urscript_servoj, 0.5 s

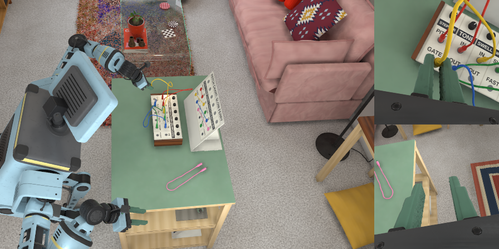R joints 97 95 -31 137 -100 68 43, 458 -377 1068, 81 7 -58, 9 -100 1, 34. L joints 141 78 -103 122 -115 75 -117, 531 414 914, 55 16 -82, 27 -96 0, 9. Torso joints 312. Base. Camera 458 -878 2350, 14 58 -81, 99 -12 8
servoj([1.6853, 1.6623, -0.5475, 2.3931, -1.7487, 1.1884, 0.7497]) # right
rq_move(177) # right
servoj([2.4682, 1.3596, -1.7921, 2.1275, -2.0021, 1.3131, -2.0441]) # left
rq_move(233) # left
set_torso([0.312])
set_base([0.000, 0.000, 0.0000])

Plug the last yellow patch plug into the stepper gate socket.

servoj([1.6853, 1.6617, -0.5473, 2.3936, -1.7497, 1.1895, 0.7505]) # right
servoj([2.3382, 1.3681, -1.8407, 2.1360, -2.1463, 1.1967, -1.9763]) # left
rq_move(254) # left
set_base([0.000, 0.000, 0.0002])
